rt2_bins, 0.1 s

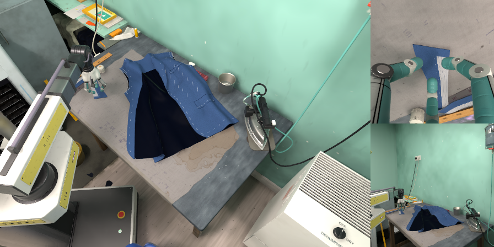R 159 575 857, 1 0 -100, -97 23 -1, 34, tips 0 -25 147, 21 12 146, -22 12 147. Camera 568 -354 1840, 5 56 -83, 100 -7 1

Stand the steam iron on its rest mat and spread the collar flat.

0 128 128 120 128 128 128 194 128 128 128 128 128 128 128 128 128
